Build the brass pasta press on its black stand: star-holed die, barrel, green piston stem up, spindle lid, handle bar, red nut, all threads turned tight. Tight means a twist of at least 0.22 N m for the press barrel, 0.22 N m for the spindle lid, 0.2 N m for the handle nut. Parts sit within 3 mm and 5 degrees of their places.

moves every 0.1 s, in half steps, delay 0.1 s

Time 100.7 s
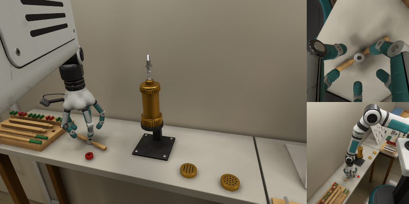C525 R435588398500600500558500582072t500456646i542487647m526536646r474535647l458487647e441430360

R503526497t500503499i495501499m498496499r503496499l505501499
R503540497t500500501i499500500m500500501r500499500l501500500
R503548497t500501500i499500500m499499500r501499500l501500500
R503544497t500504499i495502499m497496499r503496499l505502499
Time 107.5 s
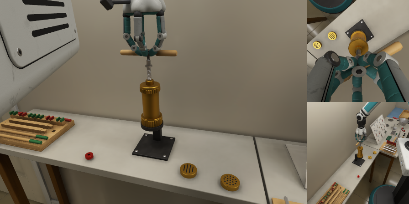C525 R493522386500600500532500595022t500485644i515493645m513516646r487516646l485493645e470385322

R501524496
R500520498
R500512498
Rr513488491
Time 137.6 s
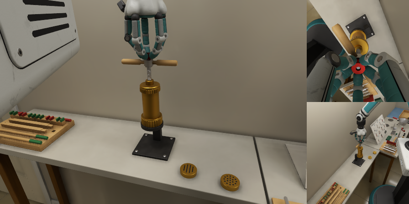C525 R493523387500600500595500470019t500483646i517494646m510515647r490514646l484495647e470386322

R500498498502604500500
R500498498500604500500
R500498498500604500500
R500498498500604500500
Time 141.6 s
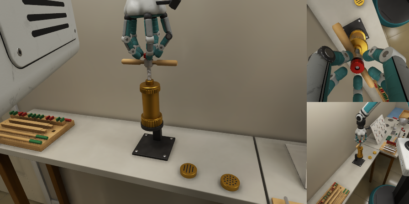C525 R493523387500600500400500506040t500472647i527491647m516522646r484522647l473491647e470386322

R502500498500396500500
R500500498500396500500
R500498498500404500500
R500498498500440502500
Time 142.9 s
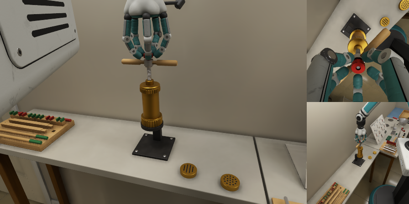C525 R493523387500600500447500415031t500478647i523493647m514520646r486519647l477493647e470386322

Rt500500499i494502500m497496500r504495500l505502500
R499500496t500504498i495501498m498497498r503496498l503501498
Rt500510496i489504494m494492494r507491494l509503495
Rt500515493i483506489m491487490r511486489l515505490
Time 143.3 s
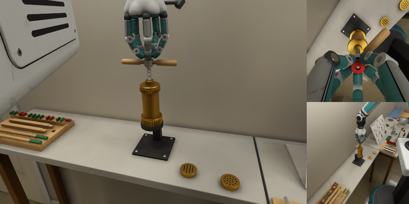C525 R493523387500600500447500415021t500481647i518494648m511515647r489514648l483494647e470386322

Rr510487490l514505491
R499498496500506500500t500512494i486504492m492489493r509488492l512503494
R499498496500544500500t500511495i487504493m493490494r508489493l511503495
R499498496500584500500t500513493i484505491m491488492r510487491l513503493
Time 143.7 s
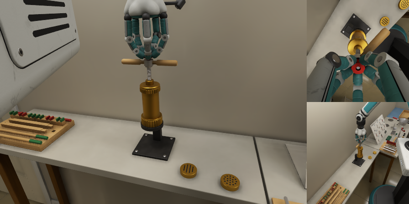C525 R493523387500600500441500419019t500482647i517494647m511515646r490514647l484495646e470386322

R499498496500602500500t500515492i482506490m490486491r511486490l515504491
R499498496500604500500i482506489m489486490r511485489l516504490
R499498496500604500500
R499498496500606500500
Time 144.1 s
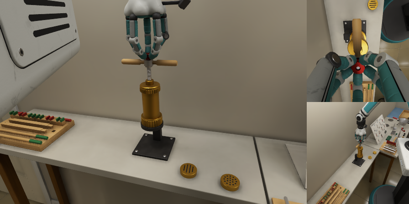C525 R493523387500600500402500481019t500482647i517494647m511515646r490514647l484495646e470386322

R499498496500606500500
R499498496500604500500
R497498497500604500500
R497498497500606500500
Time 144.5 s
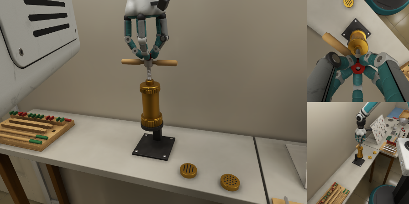C525 R494523387500600500418500557019t500482647i517494647m510515646r490513647l484495646e470386322

R497498497500606500500
R497498497500604500500
R498498498500604500500
R498498498500606502500
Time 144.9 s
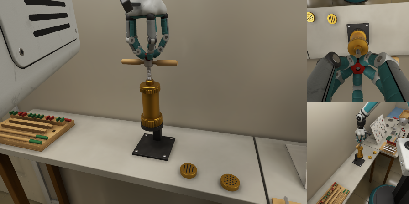C525 R494524387500600500484500599019t500483647i517495646m510515646r489514647l484495646e470386322

R498498498502606500500
R498498498500604500500r513485489l517503491
R498498498500604500500
R500498498500604500500
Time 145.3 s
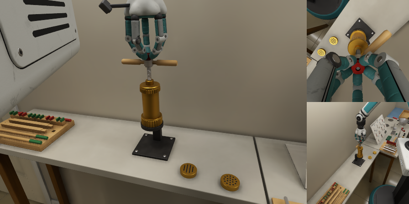C525 R494524387500600499559500580019t500483647i517495646m510515646r489514647l484495646e470386322

R500498498502604500500
R498498498502606500500
R498498498500604500500
R500498498500604500500
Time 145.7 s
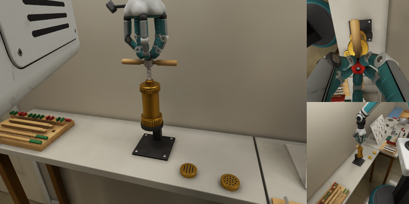C525 R493524387500600500599500513019t500483647i517495646m510515646r489514647l484495646e470386322

R500498498502604500500
R500498498502604500500
R500498498500604500500
R500498498500604500500
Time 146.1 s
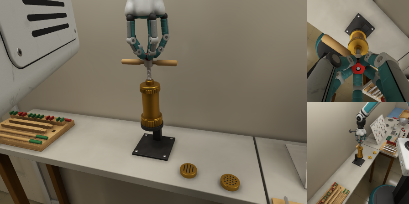C525 R493524387500600500579500438019t500483647i517495646m510515646r490514647l484495646e470386322

R500498498500604500500
R500498498500604500500i482504490m490485490r513485488l516503491
R499498496500604500500
R499498496500576500500
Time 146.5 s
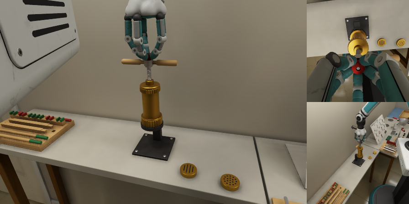C525 R493524387500600500511500401019t500483647i517495647m511515646r490514647l484495646e470386323

R500498498500534500500
Rt500513493i485504491m490488492r511487491l513502493
Rt500511494i487504493m492490494r509489493l511501495
Ri488504493m492491494r508490493l510501495
Rt500505498i494502497m496495497r504495497l505500498
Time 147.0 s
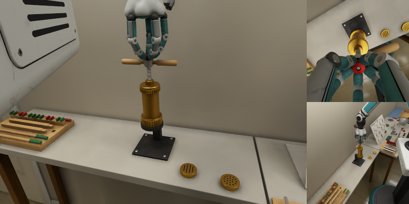C525 R493524387500600500486500401019t500483647i517494647m511515646r490514647l484495646e470386323

R499498496500498500500t500501500i499500500m500499500r500499500l501500500
R499498496500494500500t500499500i500499500m501500500r500500499l499500500
R500498498500488500500r500501499
R500500498500464500500t500500499i500500499m500500499r500501499l499500499
R500500498500434500500t500499499i501500499m501501499r499501500l499500499
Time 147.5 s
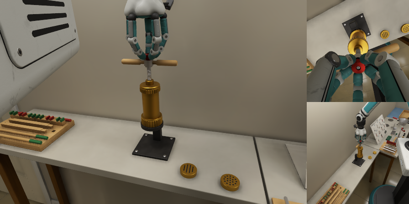C525 R493523387500600500491500400023t500480648i519493648m512516647r489515647l482495647e470386322

R502498498500412500500t500494499i504498499m503504499r497504500l495498500
R502498498500402500500t500491499i508497499m506508499r495507500l492497500
R500498498500398500500t500493500i507498500m505507500l492497501
R500500498500396500500i504499500m502504501
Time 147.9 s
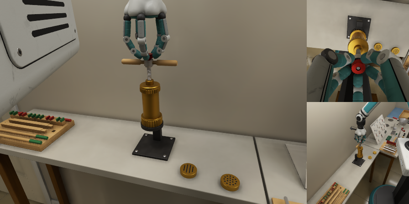C525 R493524387500600499550500414032t500475647i523492646m515519646r487519646l479493646e470386323

R502500498500396502500m500501501
R502498498500396502500
R502498498502396500500m499499500
R500498498502398500500
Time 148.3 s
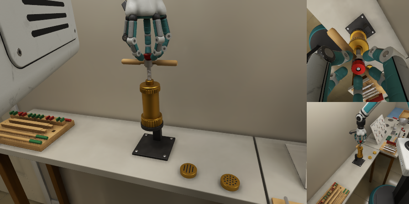C525 R493524387500600500594500466040t500472647i527491646m517523647r484523647l474491647e470386323

R500498498500398500500
R500500498500396500500
R500500498500396500500
R502500498500398500500
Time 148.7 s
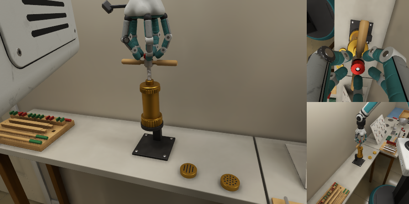C525 R493524387500600500585500552040t500472647i526491646m516523646r484523647l473491647e470386322

R502498498500398500500
R502498498500396500500
R500498498500396500500
R500500498500398500500
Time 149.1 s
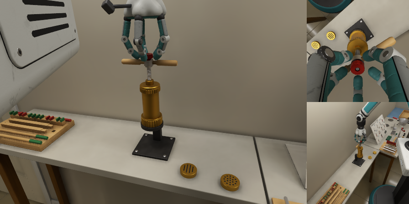C525 R493524387500600500523500597040t500472647i526491646m516523646r484523647l473491647e470386323

R500500498500424500500
R502498498500466500500
hold
hold
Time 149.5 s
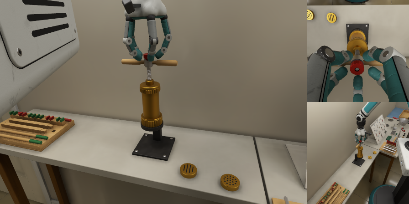C525 R493524387500600500469500595040t500472647i526491646m516523646r484523647l473491647e470386323

Rt500501500l501500500
Rt500504500i497501500m498497500r502497500l504501500
Rt500508500i494502500m496494500r504494500l507502500
Rt500510500i491503500m494492500r506491500l510503500
Rt500506500i489504500m493491500r506491500l510504500
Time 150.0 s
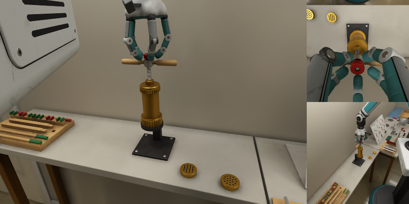C525 R493524387500600500469500595034t500476647i524492647m515520647r485521647l476492647e470386323

Rt500506500i495502500m497496500r503495500l506502500
Rt500501500i495502500m500499500r501499500l501500499
Rt500505497i495502496m496495496r504494496l508502495
Rt500510494i488504493m492489492r508488492l515505492
